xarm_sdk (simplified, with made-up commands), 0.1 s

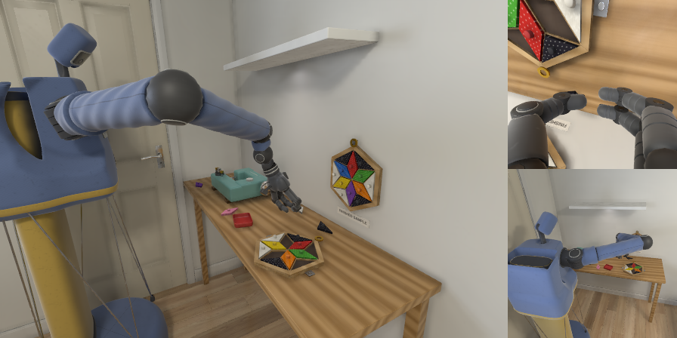R 767 -573 903, 38 -19 -91, 1 98 -20, 17, tips 0 -20 158, 15 19 160, -15 19 160. Base. Camera 163 -1351 1355, 47 84 -27, 87 -50 -4
arm.set_servo_cartesian([766.9, -572.6, 902.7, -167.6, 21.8, -176.0])
arm.set_gripper_position(92)
arm.move_thumb(0.0, -20.3, 158.2)
arm.move_index(15.2, 18.6, 160.1)
arm.move_middle(-15.2, 18.8, 159.9)
base.move(0.0, 0.0, 0.0)

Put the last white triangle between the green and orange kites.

arm.set_servo_cartesian([818.1, -527.7, 897.7, -171.2, 23.0, -179.3])
arm.set_gripper_position(95)
arm.move_thumb(0.0, -20.4, 158.3)
arm.move_index(15.2, 18.7, 160.0)
arm.move_middle(-15.2, 18.9, 159.9)
